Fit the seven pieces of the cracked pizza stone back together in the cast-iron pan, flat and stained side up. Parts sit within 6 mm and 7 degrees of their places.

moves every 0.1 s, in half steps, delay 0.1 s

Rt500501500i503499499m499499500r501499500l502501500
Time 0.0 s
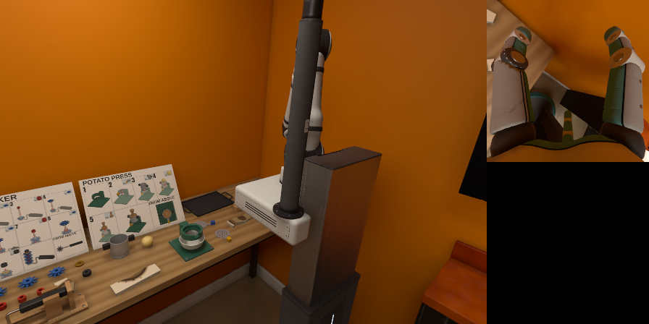C520 R589611574553573543552512415158t500410647i585472647m553573647r447573647l415472647e556483487

Rt500503500i513496493m497495501r503495501l505502501
Rt500521506i514496492m490486505r510486505l516505505
Rt500522506i513496492m490486504r510486504l516505504
Rt500520505i512496492m490486504r510486504l516505504
Rt500511501i512496491m490486502r509488502l517505502
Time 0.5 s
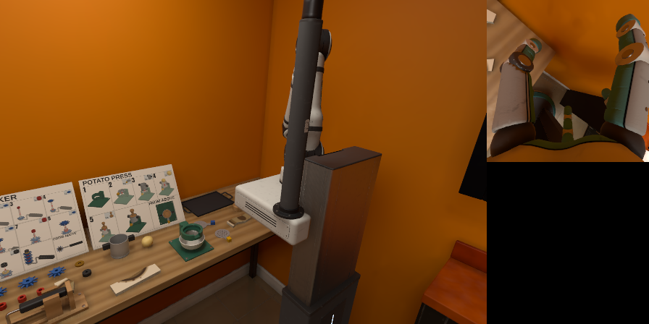C520 R589611574553573543552512415126t500432652i601467638m543559651r457559651l431477651e556483487

Rt500507500i511496491m490486501r508490501l517505501
Rt500506500m492489501r506492500l517505501
Rt500507499m493491499r504494499l516506499
Rt500507499m495493499r503495499l516506499
Rt500506499r503495499l516506498
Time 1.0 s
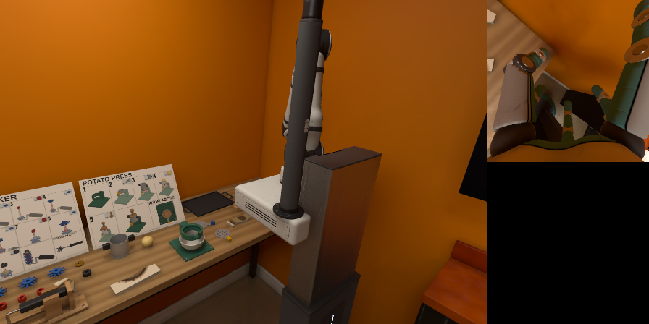C520 R589611574553573543552512415096t500443652i611464630m531543651r466547651l455485652e556483487

Rt500507498m497495499r503495499l516505497
Rt500508497m497496498r503496498l516505496
Rt500508497r503496498l515505495
Rt500508496m497497498r503496498l515505494 B504500500
Rm497497498r503496498l515505494 B514501500
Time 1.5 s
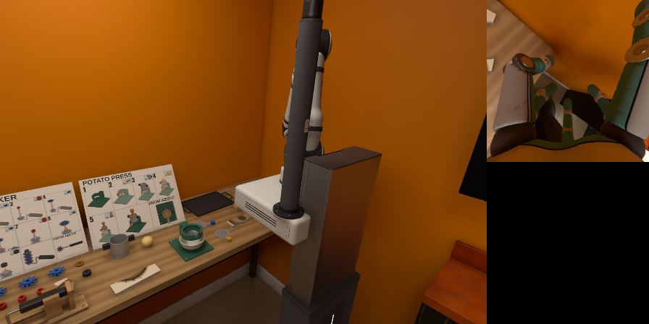C520 R589611574553573543552512415078t500454648i612464629m527537649r470540649l477493646e555483487

R499500503m497496498r503496498l514504493 B526501500
Rm498497498l514504492 B531501500
Rl513504491 B528501500
Rl512504491 B517501500
Rl512504490
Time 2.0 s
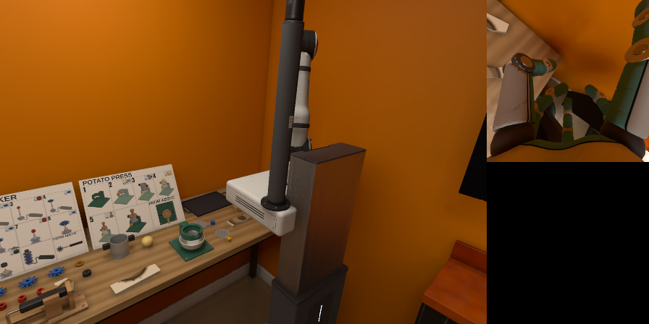C520 R579611585553573542552511415069t500458646i612464629m524533647r473536647l497499635e547483497

Rl511504490
Rl511504489
Rl510503489
Rl509503488
Rl509503488
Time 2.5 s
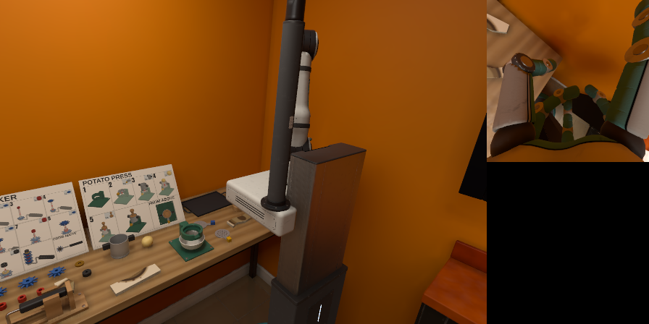C520 R580611584553573543552512415069t500458646i612464629m524533647r473536647l512504619e547483497

Rl508503487
Rl506502488
Rl504501491
Rl502500493
R500500500501502502500
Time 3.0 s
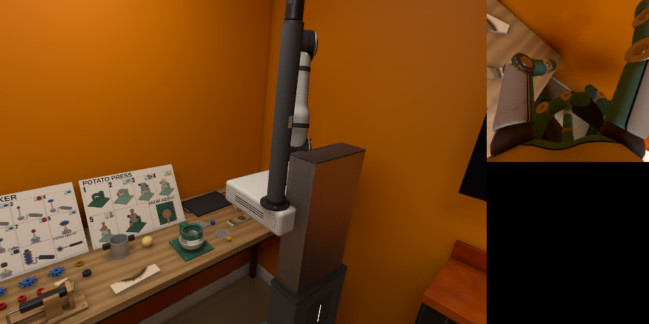C520 R580611584553573543552512415069t500458646i612464629m524533647r473536647l521507604e547483497

R500502504504510505500l500500496
R498506512508520509500l500500497
R496512521516536517500l500500497
R492516527521550524500l500500497
R490516533524558527500l500500497
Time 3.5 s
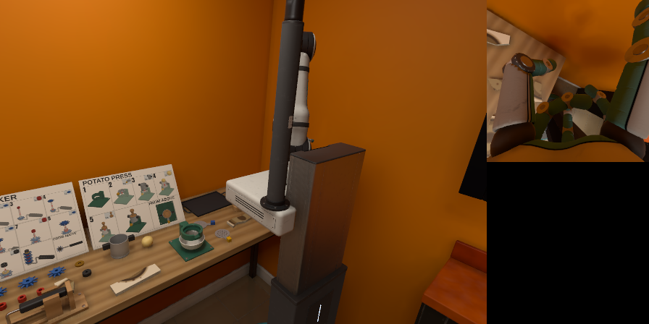C520 R579613588554575537527526407069t500458646i612464629m524533647r473536647l521507599e547484504

R489516535526560526500l500500497
R485516537528562525500l499500497
R485516537529564522500l499500497
R483516538528564520500l499500497
R482514538528564519500
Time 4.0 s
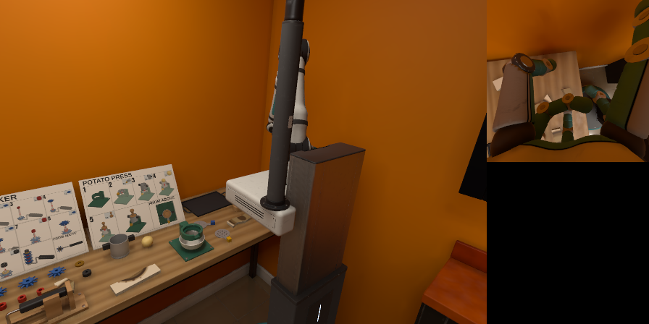C520 R575618597555580525466549420069t500458646i612463629m524533647r473536647l520507594e545489518

R479514537529564518500
R479514537529564518500
R479512537529564516500
R478510540528564514500
R478510540528566514500
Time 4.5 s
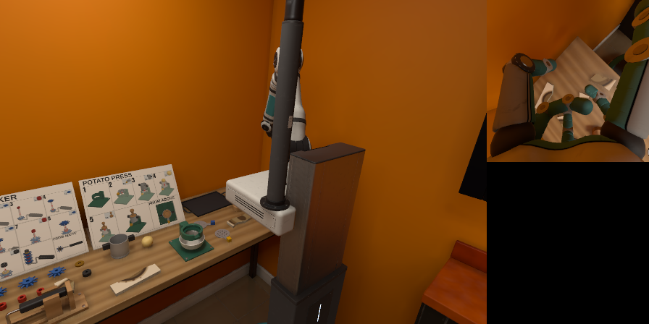C520 R569622607554583513422555469069t500458646i612463629m524533647r473536647l520506593e542496530

R478510540528566514500
R477510538528566514500
R476508541527566512500
R476508541527566512500
R475508543527566512500
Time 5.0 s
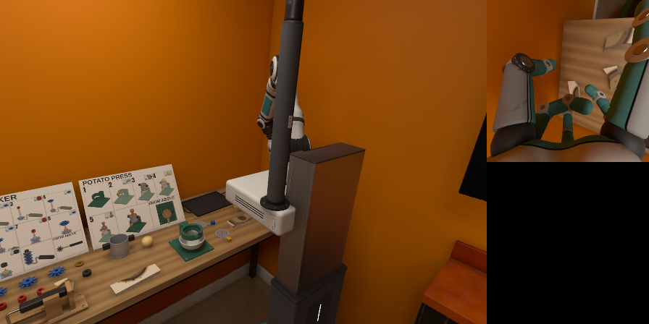C520 R562625618548588503417544534069t500458646i612463629m524533647r473536647l520506593e541503540

R477506543524566511500
R477506543523568512500
R478506544523568514500
R478506546523566514500
R480504545522566515500
